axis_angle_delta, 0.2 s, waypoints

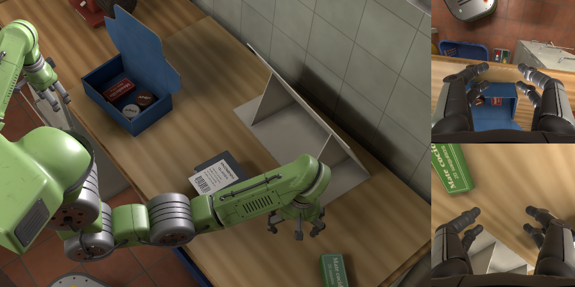R 381 -569 115, 6 2 -100, -35 94 0, 78, tips 18 -47 147, 18 47 146, -18 47 147, -18 -47 146. L 443 198 134, 10 -4 -99, 33 94 -1, 50, tips 19 33 147, 18 -33 147, -18 -34 147, -18 34 146. Base. Camera -234 -662 1298, 52 26 -82, 44 -90 0

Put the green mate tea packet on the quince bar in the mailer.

right position: -2.0 -5.7 -0.2; rotation: -0.23 0.51 0.83 3.6; gripper: 7.8; thumb: 0.0 0.0 0.0; index: 0.0 0.0 0.0; middle: 0.0 0.0 0.0; ring: 0.0 0.0 0.0
left position: 0.0 0.0 0.0; gripper: 5.0; thumb: 0.0 0.0 0.0; index: 0.0 0.0 0.0; middle: 0.0 -0.1 0.0; ring: 0.0 0.0 0.0
base: 0.0 0.0 0.0
